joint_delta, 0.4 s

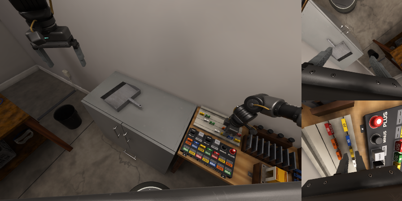R joints 55 57 -88 82 -59 -14 54, 439 -474 64, 0 0 -100, -83 55 0, 21. L joints 132 28 -129 93 -72 36 148, 552 288 508, 0 0 -100, 0 100 0, 110. Torso joints 917. Base. Camera 125 -4 806, 62 -3 -79, -5 -100 0

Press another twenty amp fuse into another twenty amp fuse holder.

R494484474469534509488500 B500500500
